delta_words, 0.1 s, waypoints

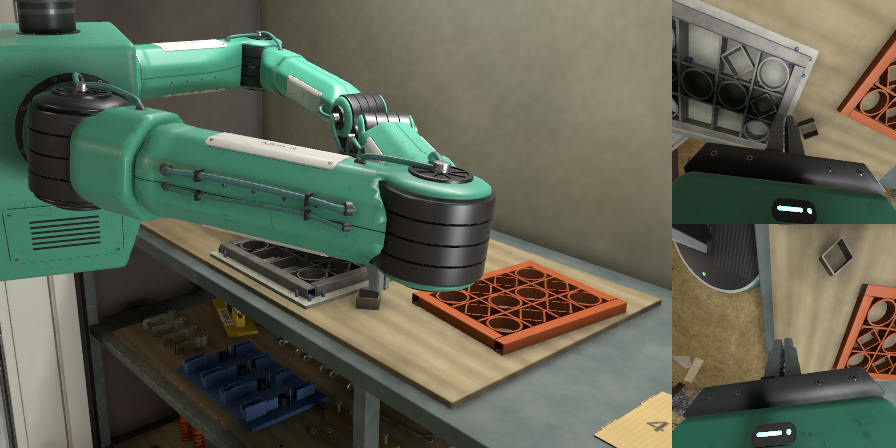R 65 445 1031, -1 100 0, 66 1 75, 3. L 42 457 1260, 1 100 0, 75 0 -66, 4. Base. Camera 1422, 0 33 94, 100 -1 0

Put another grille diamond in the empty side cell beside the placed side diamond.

R right 0 tipaway 0 open 3 L right 0 cw 1 open 3
